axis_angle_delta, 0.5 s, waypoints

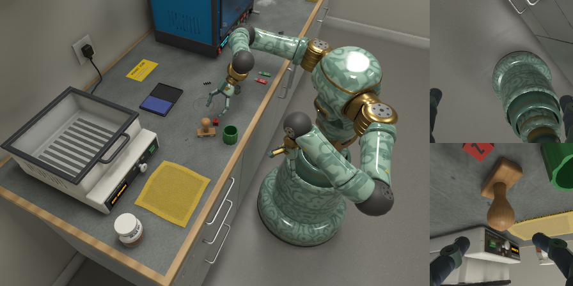R 494 -58 950, 63 23 -74, -35 94 0, 46, tips 0 -29 97, 0 28 97. L 363 188 917, 0 0 -100, 0 -100 0, 83, tips 0 50 96, 0 -49 97. Camera 699 570 1629, -19 -58 -79, -95 32 -1

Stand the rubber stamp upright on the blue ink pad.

right position: 2.7 1.0 -3.4; gripper: 2.7; thumb: 0.0 0.9 0.0; index: 0.0 -1.0 0.0
left position: 0.0 0.0 0.0; rotation: 0.23 -0.97 0.00 0.1
